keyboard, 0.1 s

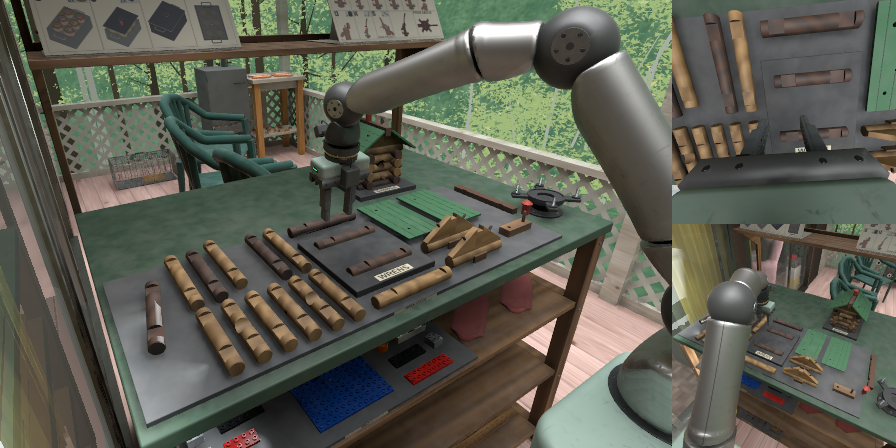R 2 370 807, -6 99 11, 83 -1 55, 45. Camera 504, 0 44 90, 100 0 0

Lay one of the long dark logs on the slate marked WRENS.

> a21 f9 w1 j1 x6
